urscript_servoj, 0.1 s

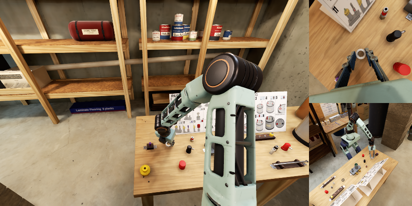R joints 21 37 34 123 -83 35 -65, 515 -4 47, 32 -23 -92, -58 -81 0, 36. Torso joints 301. Base. Camera 8 128 697, 83 -7 -56, -8 -100 0
servoj([0.3609, 0.6409, 0.6015, 2.1444, -1.4425, 0.6100, -1.1307])
rq_move(189)
set_torso([0.301])
set_base([0.000, 0.000, 0.0000])

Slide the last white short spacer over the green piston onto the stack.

servoj([0.4688, 0.5656, 0.6273, 2.1423, -1.2908, 0.6037, -1.2756])
rq_move(255)
